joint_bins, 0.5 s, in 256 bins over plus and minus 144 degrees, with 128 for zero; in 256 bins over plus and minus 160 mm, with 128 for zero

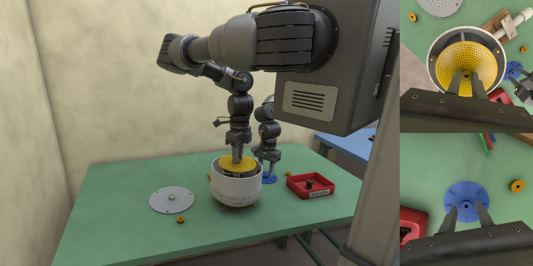R joints 69 22 -124 100 -51 -26 -112, 378 -183 30, 0 0 -100, 99 13 0, 42. L joints 86 2 -117 119 -68 -16 40, 342 57 187, 0 0 -100, 26 -97 0, 23. Torso joints 915. Base. Camera -210 676 596, 73 -58 -35, -62 -78 0

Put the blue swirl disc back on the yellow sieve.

127 128 128 127 129 128 127 6 124 128 126 124 130 125 124 0 128 128 128 128
